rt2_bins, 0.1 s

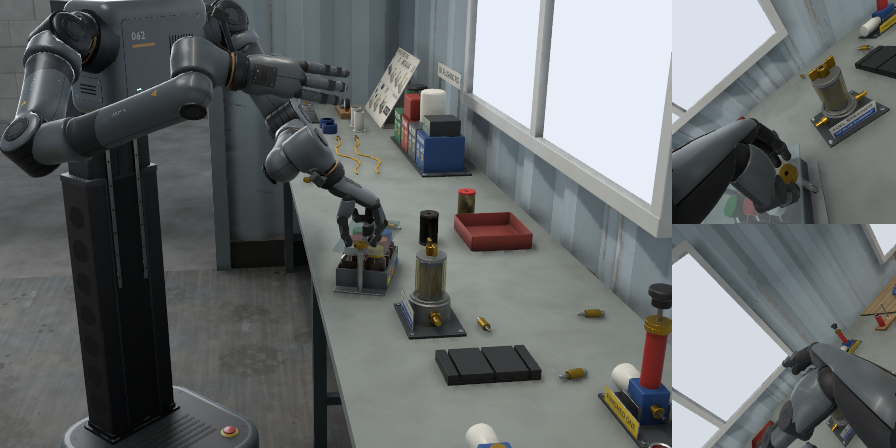R 614 -66 473, -8 97 -22, 100 7 -7, 96, tips 17 -13 122, 29 106 123, 6 107 125, -18 107 121. L 608 83 120, 0 0 -100, -65 -76 0, 33, tips 17 -22 124, 26 -72 125, 6 -72 124, -13 -40 67. Base. Camera 1547 -1156 692, -59 73 -33, 78 63 0

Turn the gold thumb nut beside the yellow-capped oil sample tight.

0 128 128 128 128 128 128 0 128 128 128 128 128 128 128 128 128 128 128 128 128 128 128 128 128 128 167 128 128 128 128 128 128 128 128 128 128 128 128 128 128 128
